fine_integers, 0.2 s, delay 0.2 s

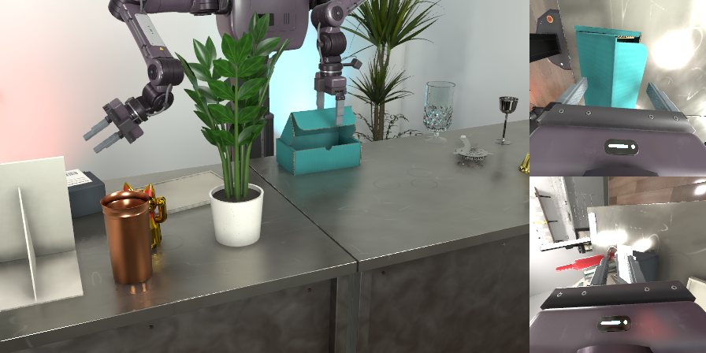R 436 -646 144, 1 -86 -50, -11 50 -86, 34. L 495 19 154, 0 0 -100, 100 -3 0, 110. Base. Camera 1971 -788 603, -87 35 -36, 38 92 -1
43626,-64581,14393,1598,-26783,15408,3377,49517,1915,15450,22535,21846,18,11000,0,0,0

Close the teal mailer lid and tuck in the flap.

43647,-64601,14372,1603,-26777,15409,3377,49791,1813,12704,22553,21791,31,11000,6,4,1
